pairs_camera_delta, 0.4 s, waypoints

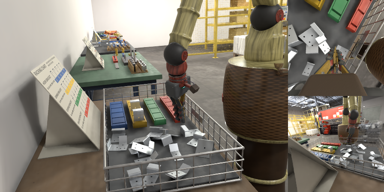R 151 86 992, 15 84 52, 73 -45 51, 0. Base. Camera 500, -6 -95 -31

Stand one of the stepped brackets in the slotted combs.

position x=+32 y=+25 z=-44 rotation rx=-5.1 ry=+30.7 rz=+18.3 | base forward=+0 left=+0 turn_left=+0.0
